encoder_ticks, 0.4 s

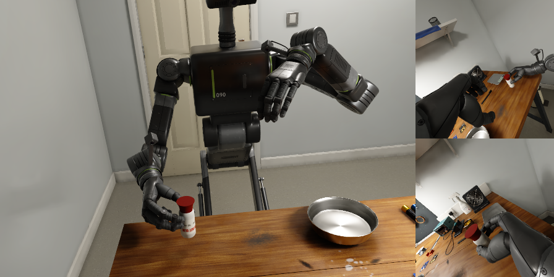R joints 37 15 -6 86 -140 42 -121, 691 -185 82, 51 81 -30, 85 -53 1, 26, tips 15 26 124, 23 67 125, 6 67 125, -10 40 60, -21 40 54. L joints 81 28 -45 98 -117 73 -155, 569 34 254, 21 -31 -93, -77 53 -35, 50, tips 15 -14 124, 21 -80 125, 4 -80 125, -12 -80 122, -27 -82 109. Torso joints 242. Camera 1306 -130 518, -92 2 -39, 5 100 -8
2469,2223,1982,3022,451,2527,668,26,15,26,124,23,67,125,6,67,125,-10,40,60,-21,40,54,2970,2364,1533,3168,712,2883,285,50,15,-14,124,21,-80,125,4,-80,125,-12,-80,122,-27,-82,109,242

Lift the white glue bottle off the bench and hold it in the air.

2497,2233,1892,3123,487,2614,594,12,19,59,111,21,48,119,5,50,118,-10,41,58,-21,41,52,2922,2350,1523,3168,668,2850,281,51,15,-14,124,21,-80,125,4,-80,125,-12,-80,122,-28,-83,109,241
